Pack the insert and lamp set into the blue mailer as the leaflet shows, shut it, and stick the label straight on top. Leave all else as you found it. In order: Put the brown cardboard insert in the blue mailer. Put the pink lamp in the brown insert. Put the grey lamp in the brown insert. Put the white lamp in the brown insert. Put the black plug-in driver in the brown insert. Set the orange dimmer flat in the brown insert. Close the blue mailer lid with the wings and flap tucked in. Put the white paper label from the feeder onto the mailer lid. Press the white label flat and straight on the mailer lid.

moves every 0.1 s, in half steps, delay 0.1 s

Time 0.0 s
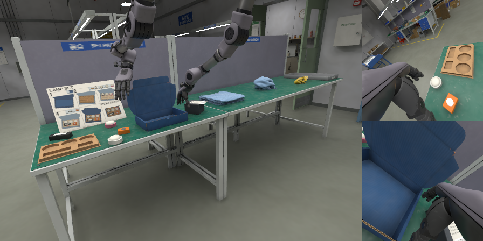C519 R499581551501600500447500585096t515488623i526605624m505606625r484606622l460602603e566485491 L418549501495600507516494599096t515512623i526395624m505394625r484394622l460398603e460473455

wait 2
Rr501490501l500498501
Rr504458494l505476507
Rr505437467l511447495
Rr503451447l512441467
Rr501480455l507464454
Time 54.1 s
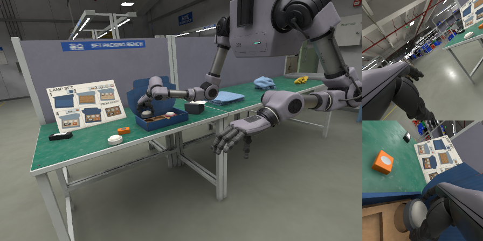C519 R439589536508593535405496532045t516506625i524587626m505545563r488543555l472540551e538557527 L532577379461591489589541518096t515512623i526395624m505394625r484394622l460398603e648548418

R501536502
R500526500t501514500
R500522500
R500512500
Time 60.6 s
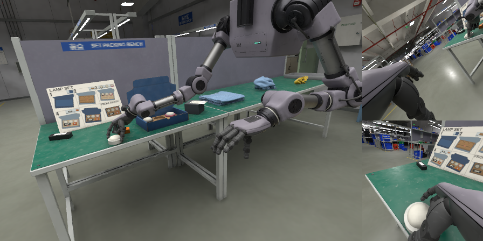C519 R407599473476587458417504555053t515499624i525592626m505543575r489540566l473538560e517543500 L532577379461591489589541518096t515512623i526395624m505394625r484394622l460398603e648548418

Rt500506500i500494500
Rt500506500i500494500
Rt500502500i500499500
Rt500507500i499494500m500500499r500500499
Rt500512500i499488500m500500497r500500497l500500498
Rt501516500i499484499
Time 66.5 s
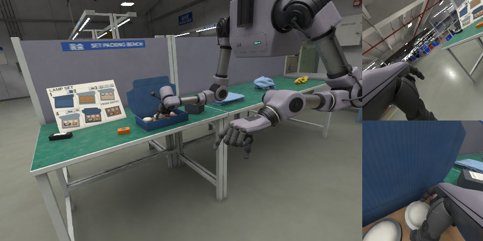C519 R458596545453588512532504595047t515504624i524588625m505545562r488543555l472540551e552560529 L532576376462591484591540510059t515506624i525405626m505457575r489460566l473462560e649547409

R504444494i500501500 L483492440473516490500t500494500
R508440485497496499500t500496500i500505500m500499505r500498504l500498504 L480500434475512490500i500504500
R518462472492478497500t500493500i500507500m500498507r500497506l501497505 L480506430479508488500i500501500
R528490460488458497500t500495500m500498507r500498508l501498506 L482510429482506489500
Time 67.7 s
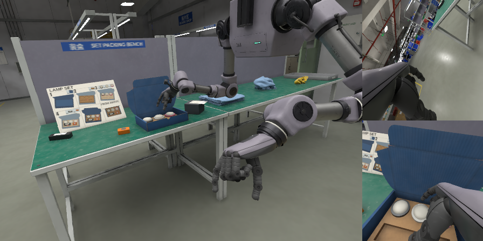C519 R463576536461590480448497585055t515498624i525595626m505543574r489540566l473537559e571558547 L522578330479586454598518490050t515498624i524410626m505457575r489460566l473462560e633540372

R490464502528446507500 L497502427490490493500
R488466499530446508500 L498502424492490493500
R488466497530446508500 L498500424492490493500
R489466496530448508500 L501498427495488494500
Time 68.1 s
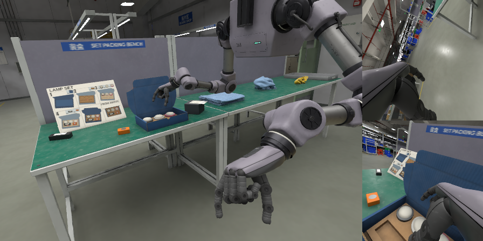C519 R461569536464592484420478555055t515498624i525595626m505543574r489540566l473537559e572553561 L522578314487584448599513496050t515498624i524410626m505457575r489460566l473462560e626539367

R489466496533448509500 L504498428495488494500
R489468492536448510500 L506498424495488494500
R490472489534450511500 L506498424497486495500
R492474488534452511500 L509498425497486495500
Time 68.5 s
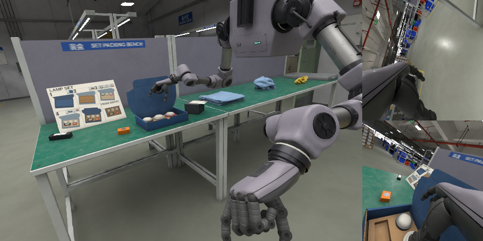C519 R459562535463593494408464514055t515498624i525595626m505543574r489540566l473537559e569544575 L523578298495583445600508504050t515498624i524410626m505457575r489460566l473462560e619537363

R492474488536450510500 L512498426499486494500
R492474484536450512500 L514500425500484496500
R493476481536450512500 L516502426502482495500
R495480480535450513500 L520506429505482496500
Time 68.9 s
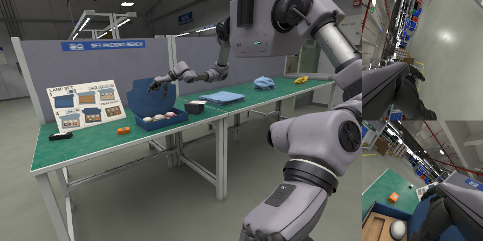C519 R457557532456590503414459471055t515498624i525595626m505543574r489540566l473537559e564535587 L526578282504584445599505515050t515498624i524410626m505457575r489460566l473462560e611535359

R496482482535450513500 L520510435506484495500
R498484481535450513500 L518514449509486496500
R499486478533450513500 L513518467509490496500
R501490478533450513500 L508520485507494497500
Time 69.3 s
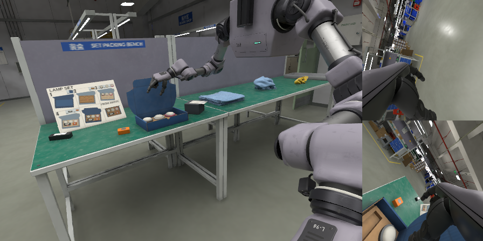C519 R456552529446584508435465432055t515498624i525595626m505543574r489540566l473537559e557522597 L530580270513586451597500526050t515498624i524410626m505457575r489460566l473462560e602533357

R505498478531448514500 L503516496
R510506480525452515500
R515516484516464510500
R519522489507476506500
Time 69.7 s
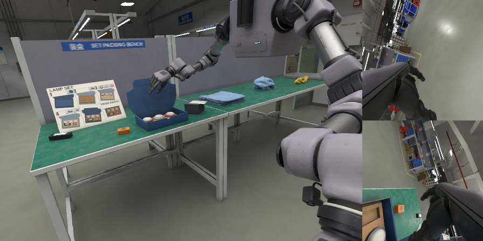C519 R457552524435576504467477408055t515498624i525595626m505543574r489540566l473537559e553512602 L531583269515587454596498528050t515498624i524410626m505457575r489460566l473462560e600533357

R514516493501488502500
hold
hold
hold
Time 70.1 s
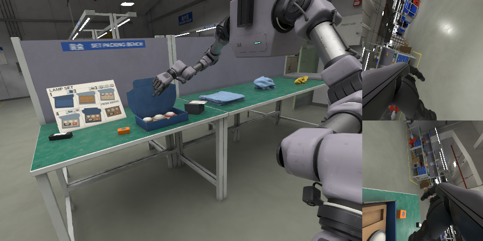C519 R459555523433575500475478406055t515498624i525595626m505543574r489540566l473537559e554512602 L531583269515587454596498528050t515498624i524410626m505457575r489460566l473462560e600533357

hold
B501501497
B502503491
B504505483
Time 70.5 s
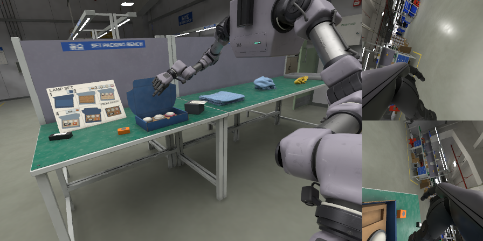C519 R460555524434575501474478406055t515498624i525595626m505543574r489540566l473537559e555512602 L528583269514587454596498526050t515498624i524410626m505457575r489460566l473462560e599533356

B505507476
B507510469
B508512463
B509513457
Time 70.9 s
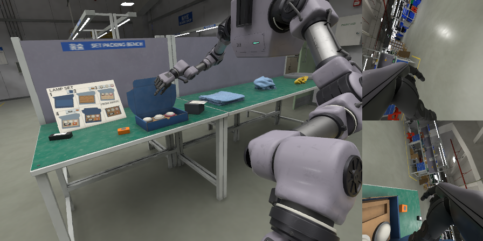C519 R463555530434575506466477409055t515498624i525595626m505543574r489540566l473537559e564512600 L509583271510587452598498518050t515498624i524410626m505457575r489460566l473462560e587533351

B511514451
B512516445
B513518440
B514520434
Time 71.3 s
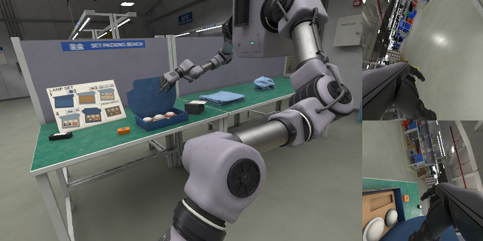C519 R471555542436575517452477416055t515498624i525595626m505543574r489540566l473537559e582512595 L475583279503587451600498502050t515498624i524410626m505457575r489460566l473462560e565533346

B515521431
B517522426
B518522422
B518523421
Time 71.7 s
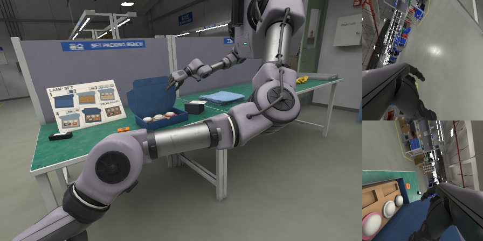C519 R486555558442575532432477430055t515498624i525595626m505543574r489540566l473537559e604512584 L426583301491587452597498478050t515498624i524410626m505457575r489460566l473462560e534533344

B518524416
B518524416
B519525415
L501500502 B520526414
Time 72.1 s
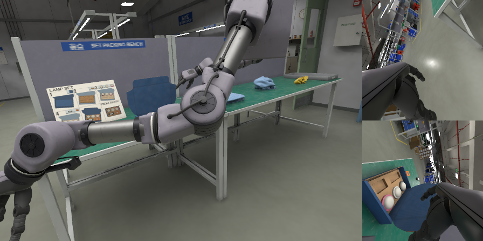C519 R505555569451575545417477449055t515498624i525595626m505543574r489540566l473537559e626512565 L383583336479587456589498454050t515498624i524410626m505457575r489460566l473462560e499533350

B520525414
B520525413
R501500502 B519525413
B518524417
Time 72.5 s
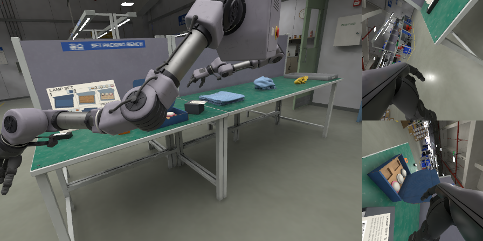C519 R524555575463575555408477468055t515498624i525595626m505543574r489540566l473537559e643512541 L353582374470587462577498436050t515498624i524410626m505457575r489460566l473462560e465533365

B518524417
B518523422
B517522426
B516521428
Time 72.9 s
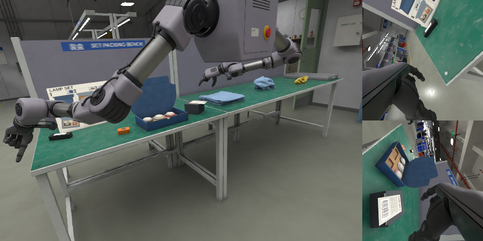C519 R545555577476575562403477491055t515498624i525595626m505543574r489540566l473537559e652512516 L332583421462587470559498420050t515498624i524410626m505457575r489460566l473462560e439533386

B515520432
L500500500502500499500 B514519437
L500500500 B513517442
B511515448
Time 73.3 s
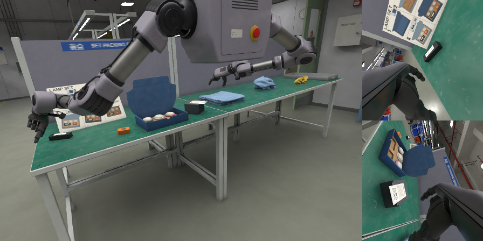C519 R561555574489575565403477509055t515498624i525595626m505543574r489540566l473537559e655512494 L323582462457588478543498410050t515498624i524410626m505457575r489460566l473462560e421533408

B510514454
B508513459
B507510466
B506508473
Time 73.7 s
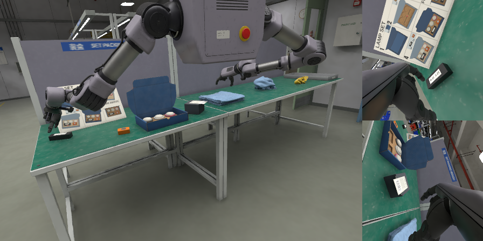C519 R572555571497575566405477521055t515498624i525595626m505543574r489540566l473537559e655512480 L322582488455588483532498405050t515498624i524410626m505457575r489460566l473462560e412533423

B504506480
B502504487
hold
hold
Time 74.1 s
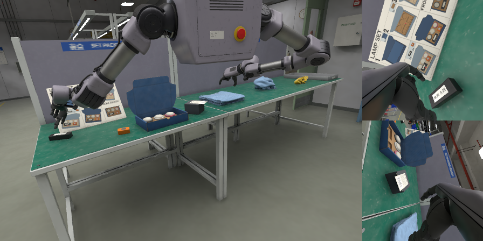C519 R576555569500575566406477525055t515498624i525595626m505543574r489540566l473537559e655512475 L322583498454588485528498404050t515498624i524410626m505457575r489460566l473462560e410533428

hold
hold
hold
L496520502t500498500i500502500
L495540503t500495500i500505500
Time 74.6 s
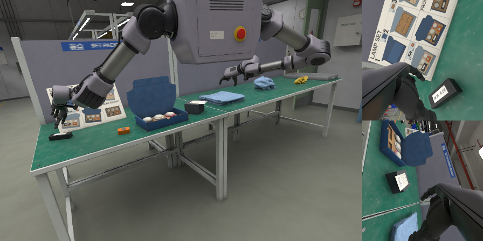C519 R576555569500575566406477525055t515498624i525595626m505543574r489540566l473537559e655512475 L322583498454588485528499404050t515498624i524410626m505457575r489460566l473462560e410533429

L493552503t500494500i500505500
L491554500t500495500i500505500
L493546499t500495500i500505500
L495538498t500496500
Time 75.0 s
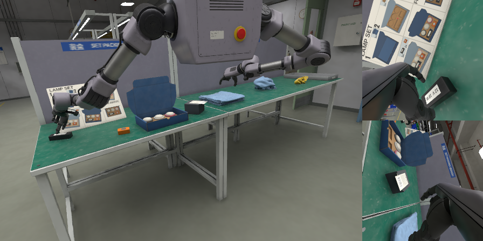C519 R576555570500575566406477525055t515498624i525595626m505543574r489540566l473537559e655512475 L320594498454588485528498404041t515492624i524416626m505457575r489460566l473462560e412535436

L496520500t500493500i500507500m500500499r500500499l500500499
L498506501t500501500i500501500m500500499r500500499l500501500
Lt499500500i500501500
Li500498500m500500501r500500501
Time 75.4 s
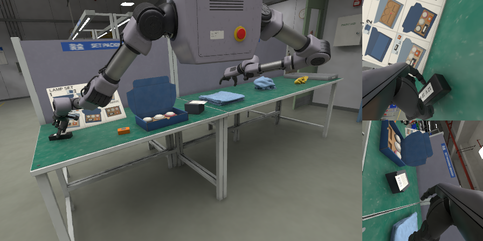C519 R576555570500575566406477525055t515498624i525595626m505543574r489540566l473537559e655512475 L320597498454588485528499404034t515488624i523421626m505457574r489460566l473463560e412535438

Li500502500
Lt500497500i499505500l500499500
Lt500495500
Li499505500
Lt500496500i499505500
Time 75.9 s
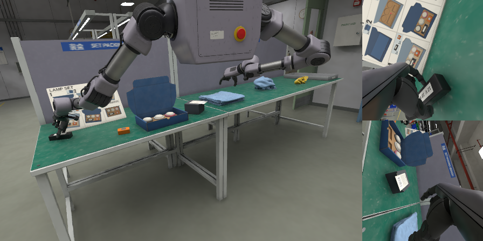C519 R576555569500575566406477525055t515498624i525595626m505543574r489540566l473537559e655512475 L320597498454588485528499404029t515485624i523425626m505457575r489460567l473462560e412535438

Lt500496500i499505500
Lt500496500i499505500
Lt500496500i500501500
Li500504499m500500499r500500499
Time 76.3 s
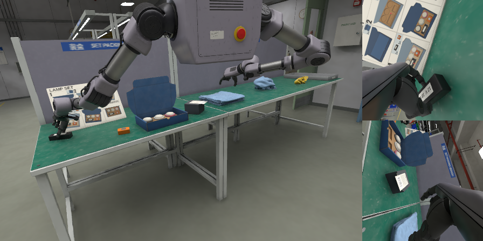C519 R576555569500575566406477525055t515498624i525595626m505543574r489540566l473537559e655512475 L320597498454588485528499404023t515481625i523429626m505457575r489460566l473462560e412535438

Lt501490498i499510497m500500497r500500497l500500498
Lt502484497i499517496
Lt502483496i499517495m500500497r500500497l500500497
Lt502483496i499518495m500500497r500500497
Lm500500497r500500497l500500498
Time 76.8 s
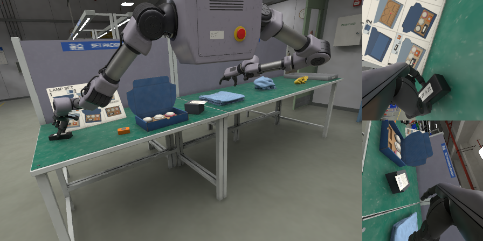C519 R576555569500575566406477525055t515498624i525595626m505543574r489540566l473537559e655512475 L320597498454588485528499404021t514480624i522431625m505457570r489460562l473462557e412535438

L500498500m500500497r500500497l500500498
L500486500m500500497r500500497l500500498
L500474500
L498468501t503483497m500500497r500499497l500499498
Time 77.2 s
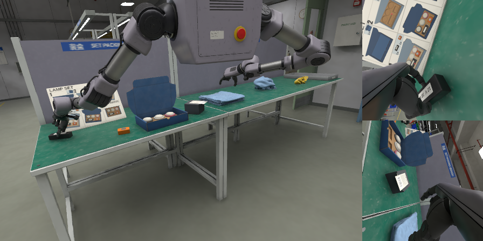C519 R576555569500575566406477525055t515498624i525595626m505543574r489540566l473537559e655512475 L320594498454588485528499404021t514480624i522431625m505457566r489460558l473462554e412535437

L498470501
L500482500
L502494499m500499498r500499499l500499498
hold
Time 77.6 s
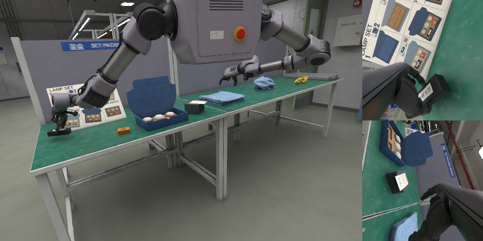C519 R576555569500575566406477525055t515498624i525595626m505543574r489540566l473537559e655512475 L320591498454588485528498404021t514480624i522431625m505456564r488458556l473461552e411534434

hold
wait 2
B497498498
B489492492
B478483484
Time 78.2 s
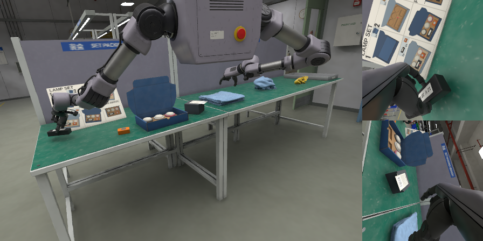C519 R578555568500575567406477526055t515498624i525595626m505543574r489540566l473537559e657512473 L321590499454588486527499404021t514480624i522431625m505455563r488458556l472460551e413534434

B467474475
B459468469
B453464465
B450463464
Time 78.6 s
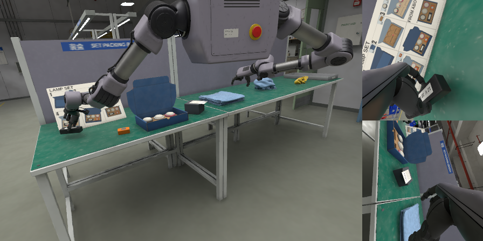C519 R602555555505575566408477533055t515498624i525595626m505543574r489540566l473537559e677512451 L342591504453588489520498402021t514480624i522431625m505455563r488458556l472460551e430534433

B452464465
B457468468
B466474475
B476482482
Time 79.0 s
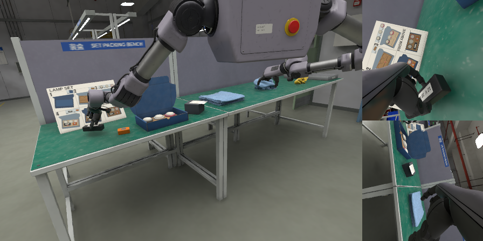C519 R635555533512575565412478542055t515498624i525595626m505543574r489540566l473537559e697512424 L370592508452588494510498401021t514480624i522431625m505455563r488458556l472460551e450534429

B488491491
hold
hold
hold
